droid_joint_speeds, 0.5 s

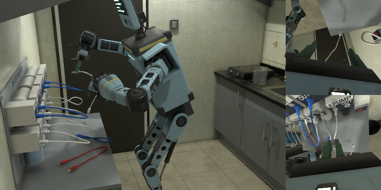R joints 120 25 -78 110 80 -80 84, 487 -1 1128, 40 33 -85, 12 -94 -31, 14. L joints 79 56 -64 129 91 -57 129, 380 93 980, 3 -70 -71, 90 -29 33, 100. Torso joints 448. Base. Camera 522 1756 1532, -23 -92 -31, -97 25 -1

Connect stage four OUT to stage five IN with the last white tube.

[-0.12, 0.23, -0.10, 0.15, -0.17, 0.11, 0.17, 1.00, -0.57, -0.20, -0.14, -0.21, -0.42, 0.86, 0.65, 0.09, -0.002, 0.000, 0.000, 0.000]
